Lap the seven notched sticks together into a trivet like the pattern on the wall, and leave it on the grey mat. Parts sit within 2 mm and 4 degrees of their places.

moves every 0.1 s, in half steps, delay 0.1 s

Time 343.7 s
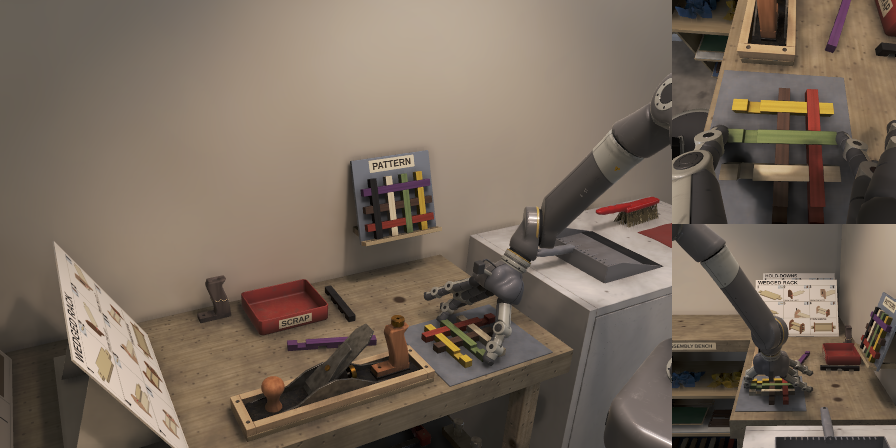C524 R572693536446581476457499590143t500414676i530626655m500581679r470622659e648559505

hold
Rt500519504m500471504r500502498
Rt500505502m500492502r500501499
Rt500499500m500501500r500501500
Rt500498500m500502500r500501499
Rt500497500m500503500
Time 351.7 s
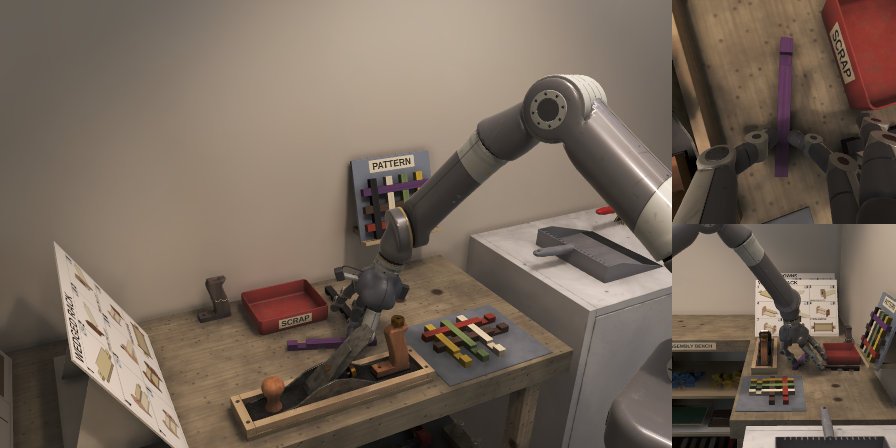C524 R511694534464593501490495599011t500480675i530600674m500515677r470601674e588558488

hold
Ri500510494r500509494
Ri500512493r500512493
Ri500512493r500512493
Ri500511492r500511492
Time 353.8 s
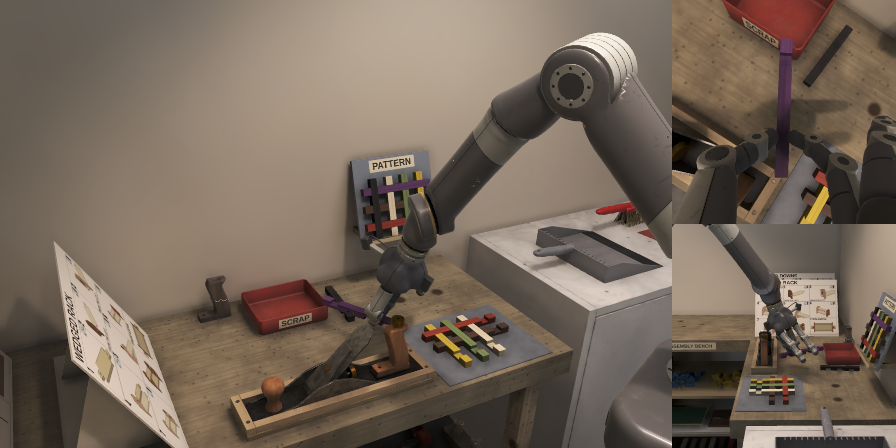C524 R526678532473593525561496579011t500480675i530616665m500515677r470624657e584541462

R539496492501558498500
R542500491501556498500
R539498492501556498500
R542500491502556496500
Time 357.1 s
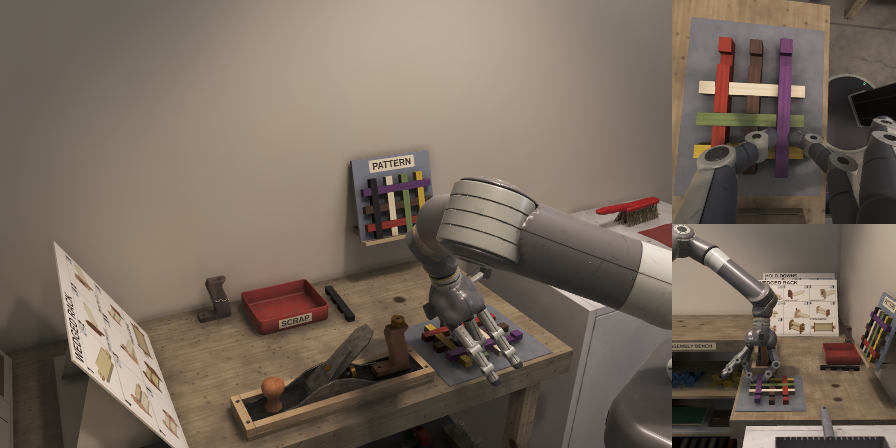C524 R570691522536593512542495410011t500480675i530616665m500515677r470624657e545580427

hold
hold
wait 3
R500500500t500510496m500485494r500501500
Rt500501500i500501500m500499500r500501500
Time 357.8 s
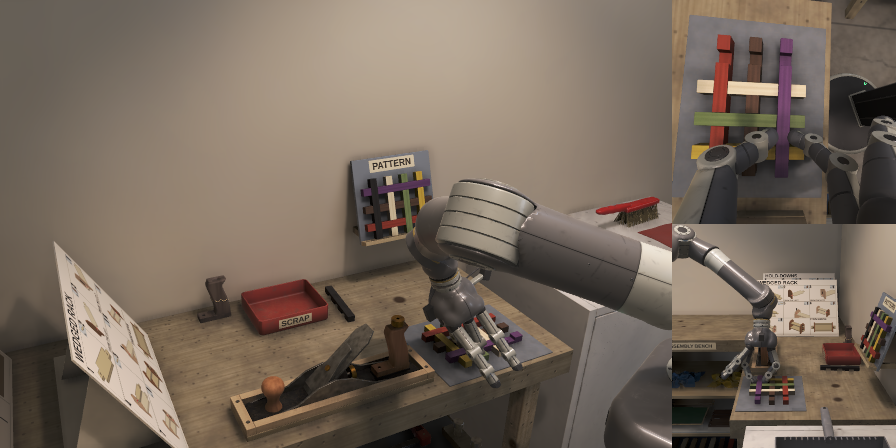C524 R570692522535593512543495410012t500480675i530616665m500515677r470625657e545580427

Rt500498500m500501500r500499500
Rt500497500m500502500r500499500
Rt500497499i500499501m500502499r500503497
Rt500498500i500497503r500505496
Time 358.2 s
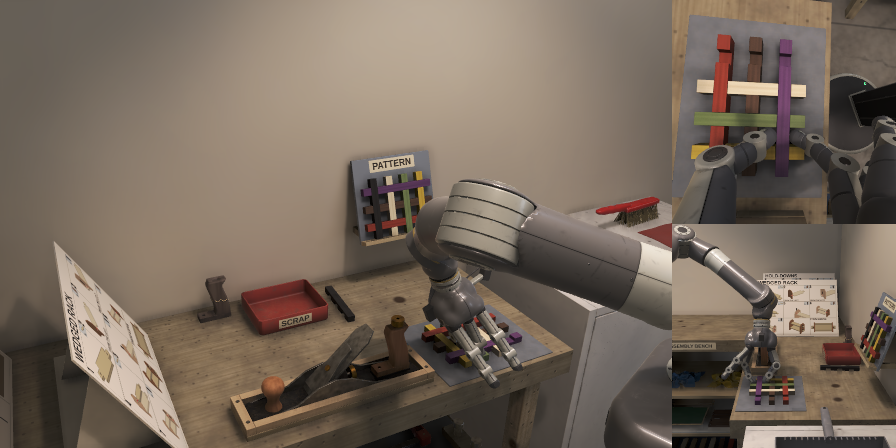C524 R570692522535593512543495410017t500478675i530616664m500517678r470621660e545580427

Rt500499500i500503497m500504500r500504496
Ri500506495
R500498500t500499501i500505496m500503501r500499500
R500492500i500505496
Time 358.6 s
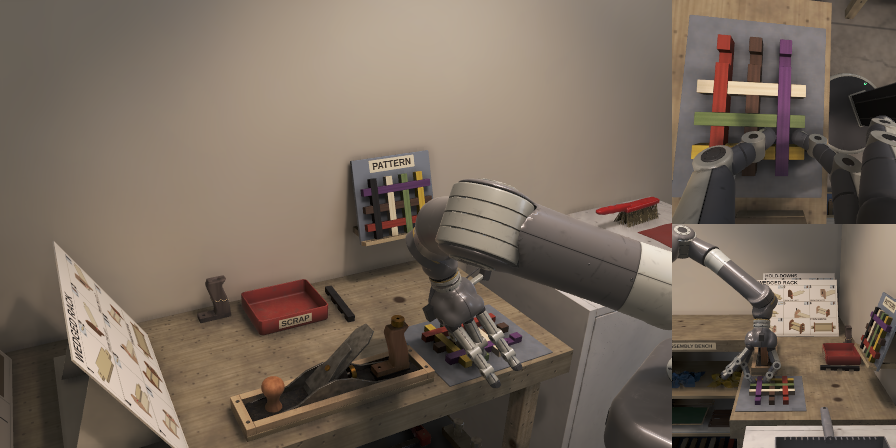C524 R570692522536593512543495410021t500476675i530616664m500521678r470625656e545580427

R500482500i500505496
R500474500i500505496r500501500
R500472500i500505495
R502474501
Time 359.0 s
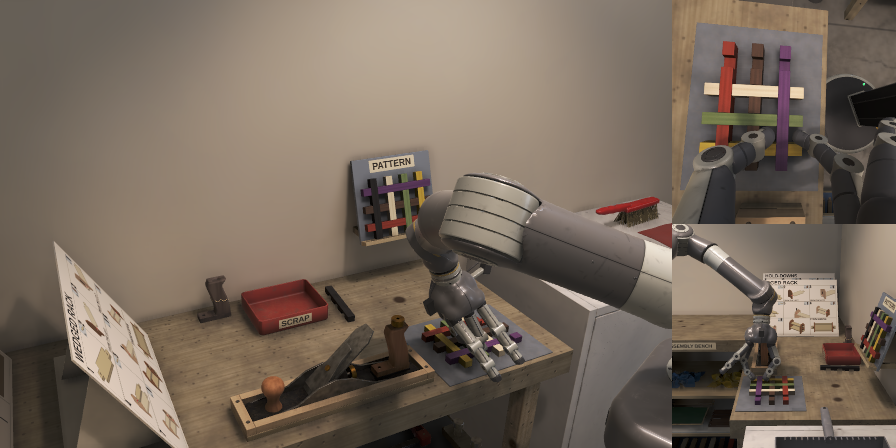C524 R570688522535593512543495410023t500475676i530621660m500522678r470626656e545578426

R502482501i500504496
hold
Ri500505496
Ri500505496
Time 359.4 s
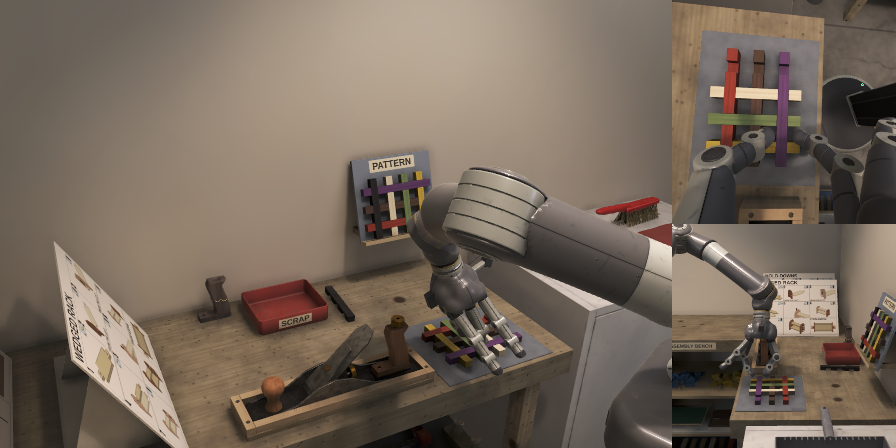C524 R570685522535593512543495410023t500475676i530621660m500522678r470625657e546576425

hold
Ri500501499
Ri500501499
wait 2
R491482505500494500500t500496500m500504500
R479468512500484500500
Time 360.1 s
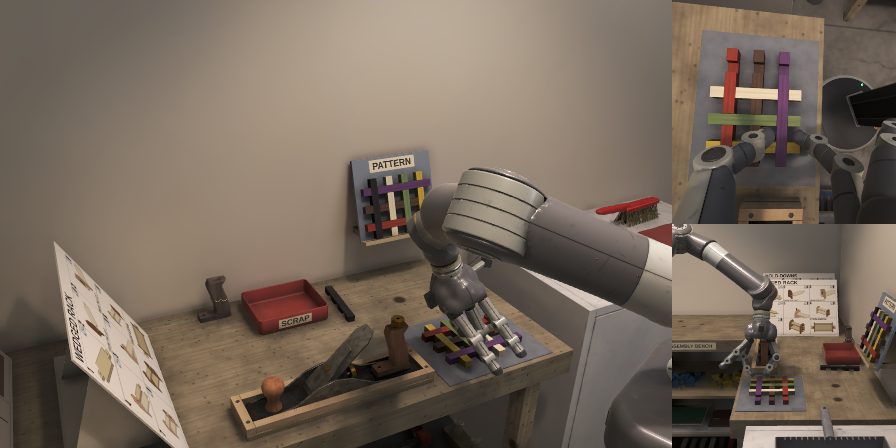C524 R570685522536593512543495410023t500475676i530623658m500522678r470625657e546576426

R459480523499470502500t500497500
R438498535497456503500
R427506543497448503500
R424508546498444504500
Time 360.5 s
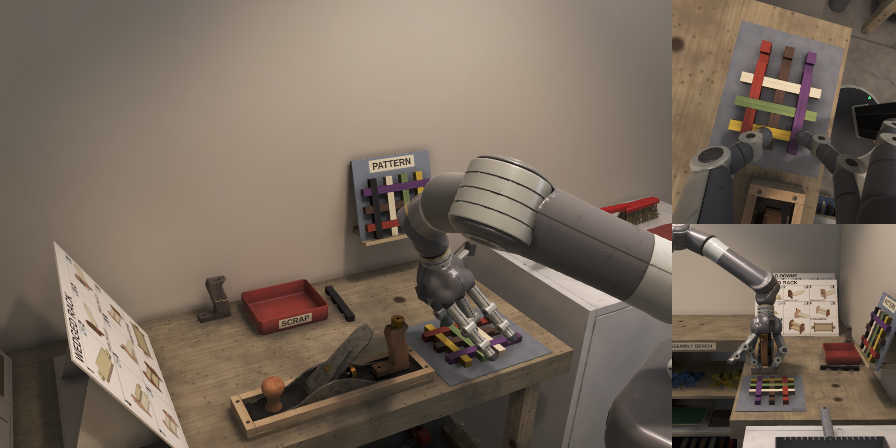C524 R561681527531593518562494422031t500472676i530623658m500526678r470625657e548572427

R424506546497444505500
R423504548496444505500
R423504548497442503500
R423504548497442503500
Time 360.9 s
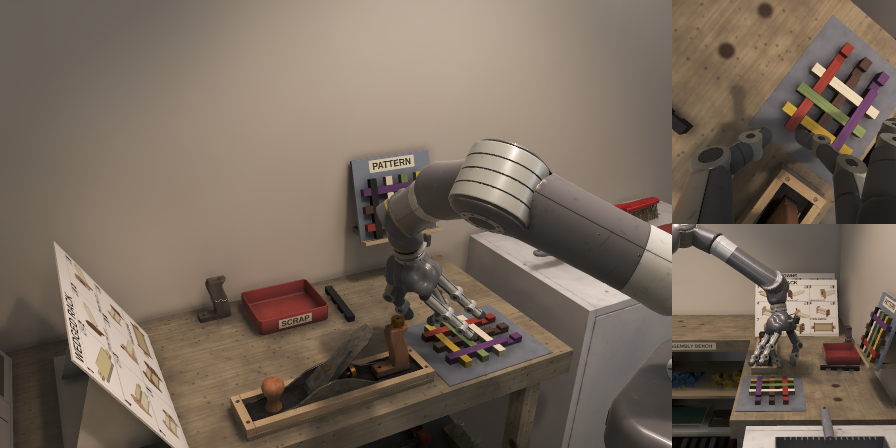C524 R544682538520595526589494455031t500472676i530623658m500526678r470625657e550570435

R421502547497444503500
R422502550497444503500
R425500547497446503500
R432498543497450503500
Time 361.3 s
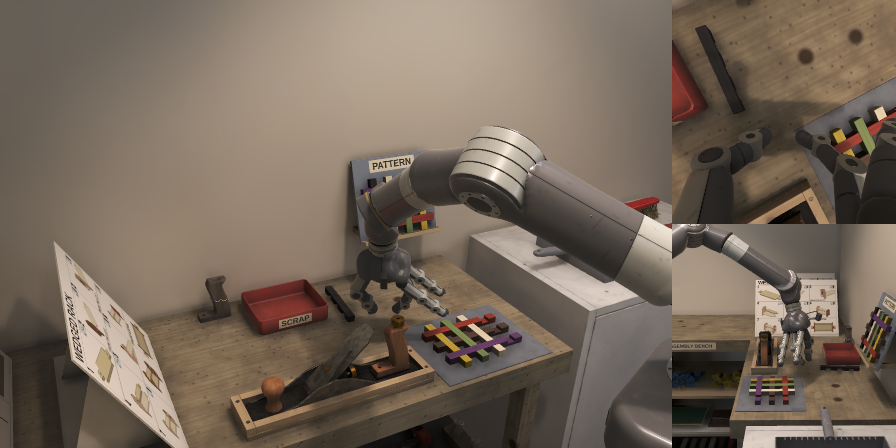C524 R526683548507596529600493497031t500472676i530623658m500526678r470625657e552570447

R441500537497456503500
R453504531497464501500
R468516521497476501500
R482526511499488502500
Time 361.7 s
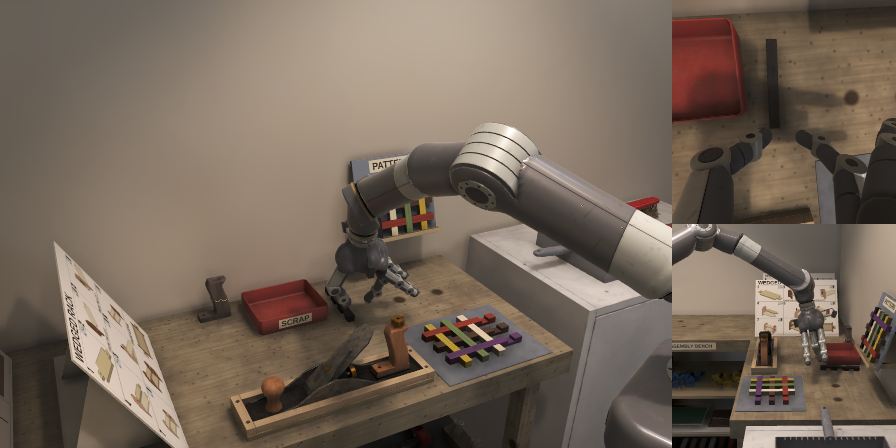C524 R513683557498596527595494531031t500472676i530623658m500526678r470625657e555573459

R491518505
hold
hold
R502500501500498500500
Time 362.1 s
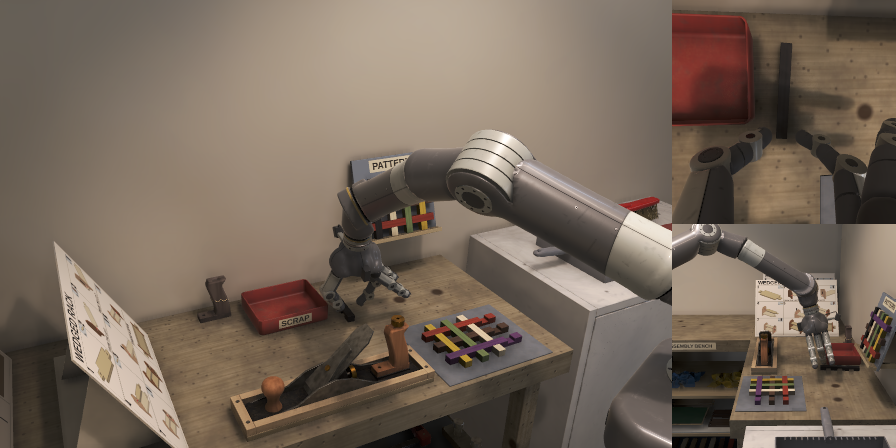C524 R510687558496596526593494536031t500472676i530623658m500526678r470625657e555576462

hold
hold
hold
R499516497500502500500
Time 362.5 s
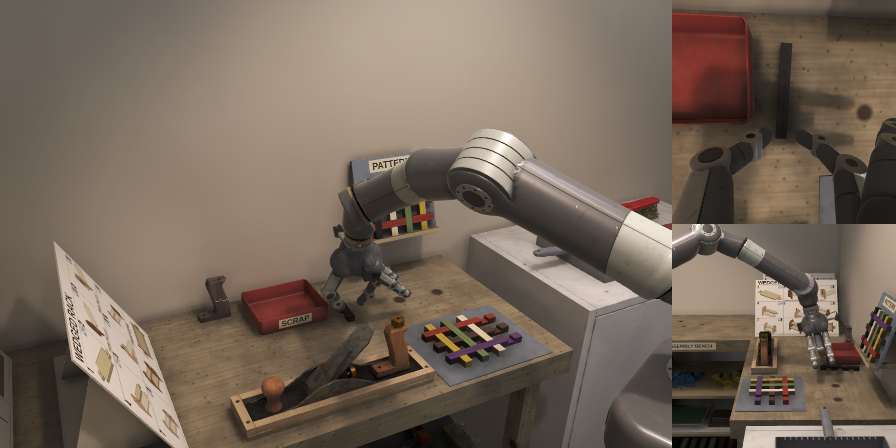C524 R510687558495596526593494537031t500472676i530623658m500526678r470625657e555575463

R498532495500504500500
R498534495
R497526497
R501514498
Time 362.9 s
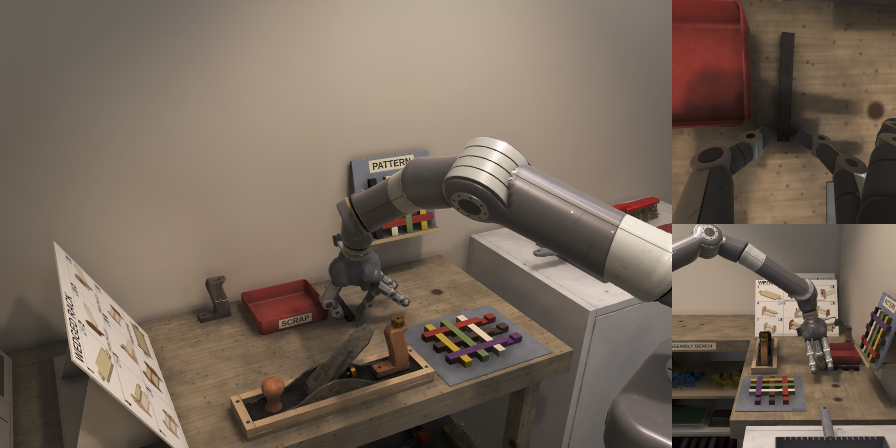C524 R510693558496596526593494535031t500472676i530623658m500526678r470625657e553578463

R500504500
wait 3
Rt500504500m500494500
hold
Rt500505500m500494500
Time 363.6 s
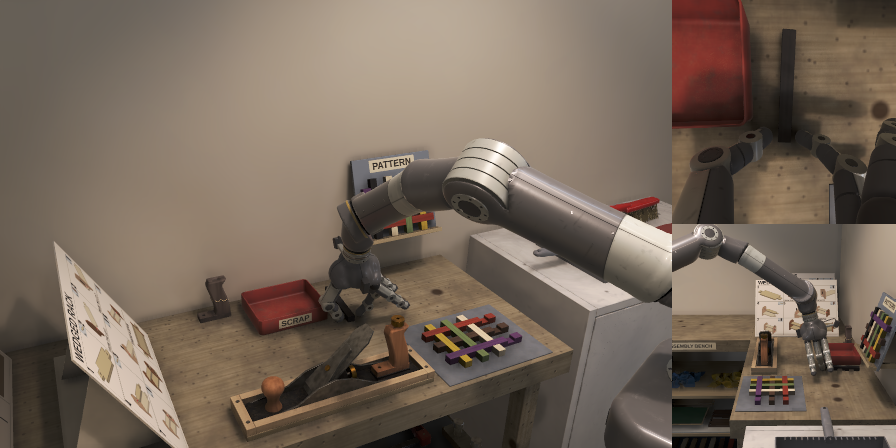C524 R509693557495596526593495535029t500473676i530623658m500525678r470625657e553579463

Rt500505500m500494500
Rm500494500
Rt500505500m500494500
Rt500502500m500499499
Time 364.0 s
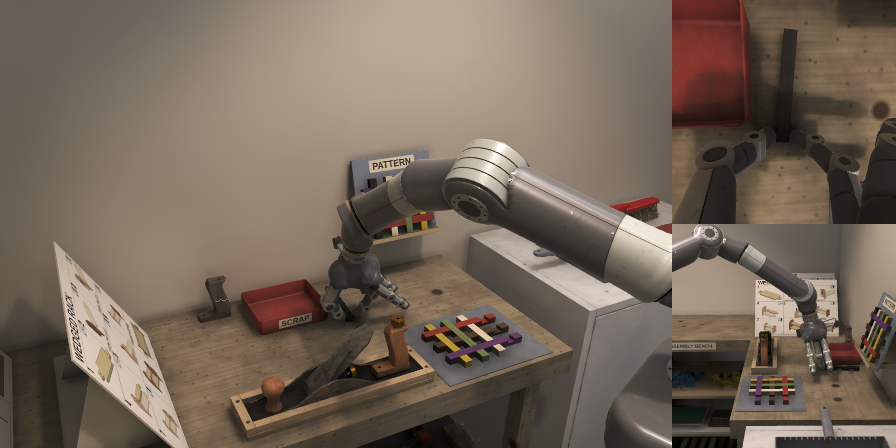C524 R509693557495596526593495535017t500477676i530623658m500517679r470625657e553579463

Rt500507497i500499500m500489495r500498502
Rt500514494i500496503m500478489r500495505
Rt500519492i500493505m500470485r500491508
Ri500494505r500492507
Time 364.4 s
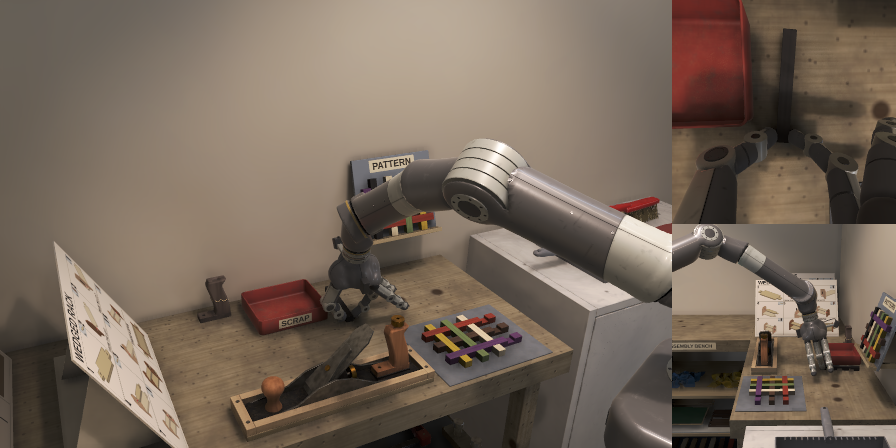C524 R509694557495596526593495535013t500479675i530619662m500515677r470623659e553579463

R502502501i500496503m500472486r500492506
R502502501500500500500i500498502r500492506
Ri500498501
hold
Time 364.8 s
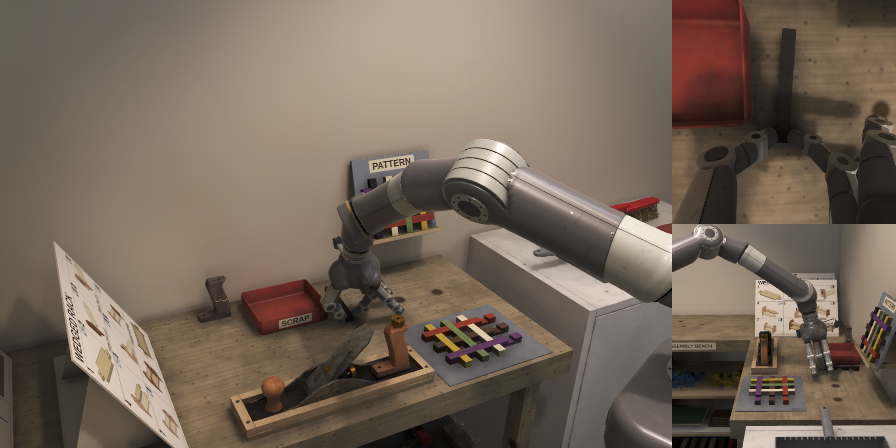C524 R509694557495596526593495535012t500479675i530610669m500514677r470610669e553579463

Ri500497502r500499501
Ri500495503
hold
hold
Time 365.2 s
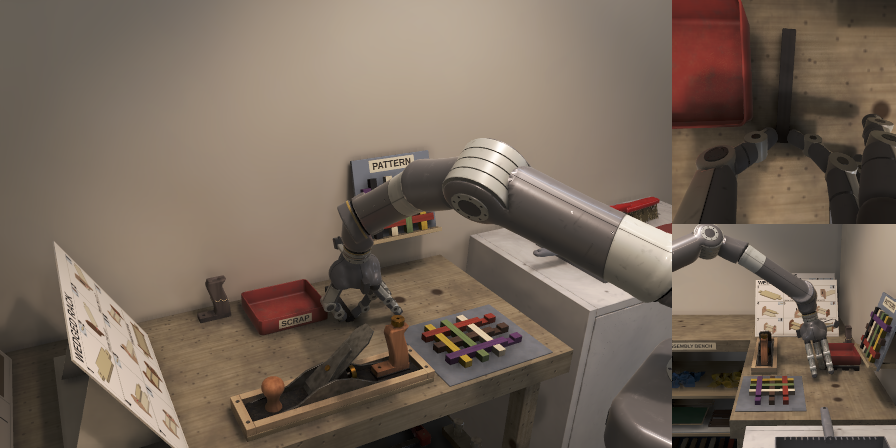C524 R509694557495596526593495535012t500479675i530606671m500514677r470608670e553579463

Ri500509494r500504497
Ri500511492r500505496
Ri500511492r500506495
Ri500511492r500509493
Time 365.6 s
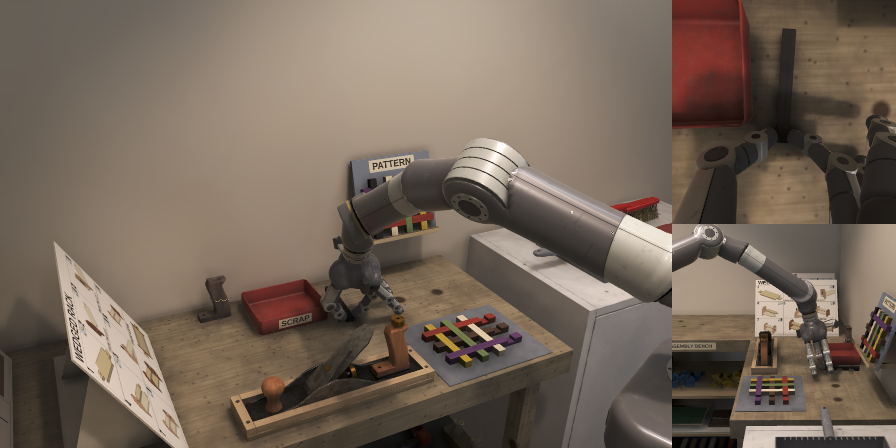C524 R509694557495596526593495535012t500479675i530612667m500514677r470611668e553579463

Ri500511491r500511492
Ri500509492r500511491
Ri500504496r500508493
hold
